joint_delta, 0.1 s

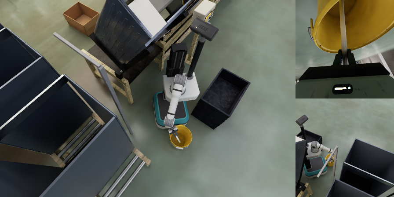R joints 23 112 90 -43 -63 -3, 430 -13 306, 63 38 -67, -32 92 22, 17. Torso joints 431. Camera 862 -359 2382, -43 2 -90, 11 99 -3

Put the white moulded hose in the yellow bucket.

R500487519501495495483 T476
